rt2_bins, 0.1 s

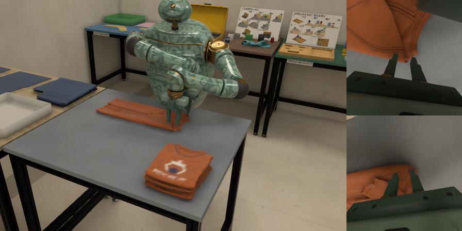R 416 183 46, 1 -5 -100, 0 100 -5, 29. L 540 182 46, 0 -5 -100, -1 100 -5, 32. Base. Camera 1639 668 686, -81 -36 -45, -42 91 3

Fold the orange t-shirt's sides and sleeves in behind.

0 129 129 126 128 125 128 188 128 128 126 128 128 128 181 128 128 128
